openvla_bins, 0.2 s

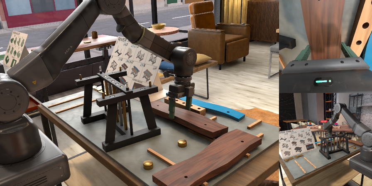R 163 79 1141, -4 96 26, 71 -16 69, 95. Base. Camera 532, -8 -93 -35

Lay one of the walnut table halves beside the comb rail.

124 103 119 128 128 127 198 128 128 128
